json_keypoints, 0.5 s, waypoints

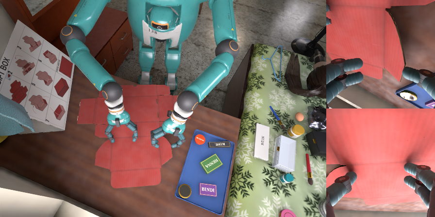R 671 -142 22, 43 12 -90, -16 98 6, 76, tips 0 -47 146, 12 45 147, -12 46 146. L 710 33 61, 40 -28 -87, -4 94 -32, 56, tips 0 40 132, 12 -33 132, -12 -33 132. Base. Camera 966 -9 796, -51 4 -86, -3 100 6
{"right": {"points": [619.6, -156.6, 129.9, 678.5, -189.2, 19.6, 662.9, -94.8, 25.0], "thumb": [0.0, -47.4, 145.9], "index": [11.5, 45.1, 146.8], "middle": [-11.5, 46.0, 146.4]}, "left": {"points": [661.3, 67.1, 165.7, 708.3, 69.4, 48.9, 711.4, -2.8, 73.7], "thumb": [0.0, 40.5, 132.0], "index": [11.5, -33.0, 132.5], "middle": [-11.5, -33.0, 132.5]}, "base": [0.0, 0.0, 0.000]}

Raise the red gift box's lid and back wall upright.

{"right": {"points": [618.9, -155.9, 128.8, 677.0, -190.5, 18.4, 661.0, -94.5, 22.9], "thumb": [0.0, -46.7, 145.4], "index": [11.5, 51.1, 147.8], "middle": [-11.5, 45.6, 146.4]}, "left": {"points": [657.3, 98.3, 129.1, 704.0, 95.6, 14.0, 704.0, 34.3, 33.4], "thumb": [0.0, 30.9, 130.9], "index": [11.5, -30.0, 131.5], "middle": [-11.5, -30.0, 131.5]}, "base": [0.0, -0.2, -0.001]}
